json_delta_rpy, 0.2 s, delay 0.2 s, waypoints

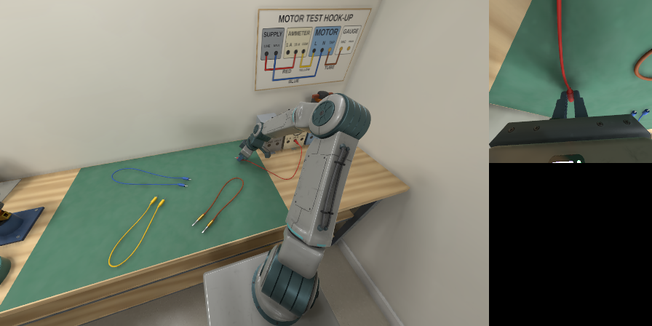R 620 -36 29, 34 39 -86, -76 65 -1, 12. Base. Camera 2 126 609, 69 -21 -70, -29 -96 0

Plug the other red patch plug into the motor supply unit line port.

{"arm": {"position": {"x": -37.3, "y": -50.8, "z": 60.0}, "rotation": {"roll": -0.1, "pitch": 0.0, "yaw": -14.4}, "grip": 0.00}, "base": {"forward": -0.1, "left": 0.0, "turn_left": 0.0}}
